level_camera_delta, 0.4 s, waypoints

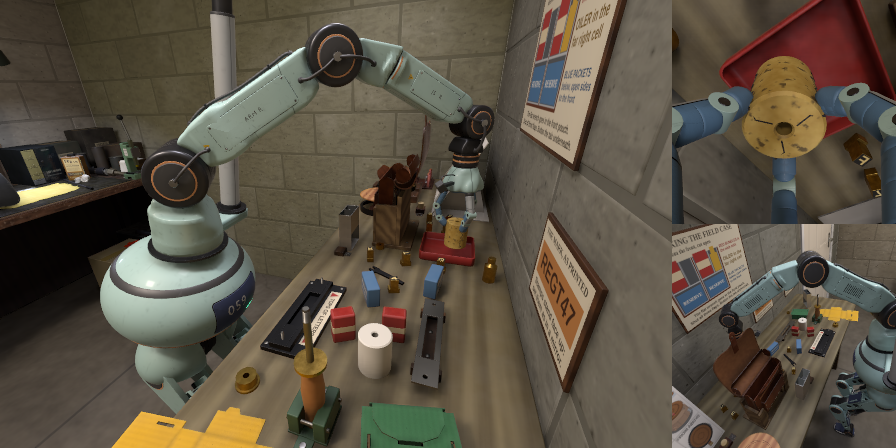R 307 326 735, 0 100 0, -11 0 99, 47, tips 0 -31 146, 27 16 146, -29 17 146. Base. Camera 430, -1 40 92, 100 3 0

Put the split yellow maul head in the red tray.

R499529499500500500485t500520491i473484485m528486487 B500500500
